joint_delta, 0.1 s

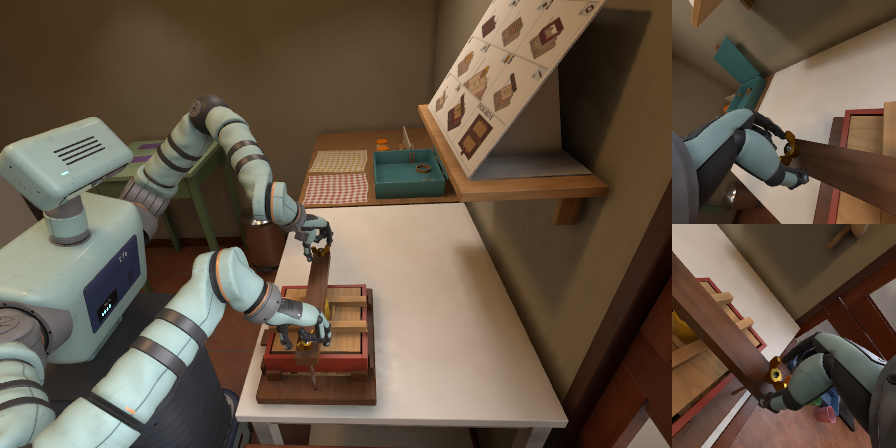R joints 99 67 -59 110 99 -99 91, 590 -153 953, 0 0 -100, 100 10 0, 34, tips 13 7 105, 12 72 105, 5 36 62. L joints 150 40 -124 94 131 -94 150, 585 109 951, 0 0 -100, -60 -80 0, 34, tips 12 -7 105, 13 -72 106, 5 -37 62. Torso joints 119. Base. Camera 705 -544 1455, -10 83 -55, 99 6 -8

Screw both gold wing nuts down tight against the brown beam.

R501500500500502499501500t500500500i500500500m500500500 L503497501500505498502499t500500500i500500500m500501500 B500500500
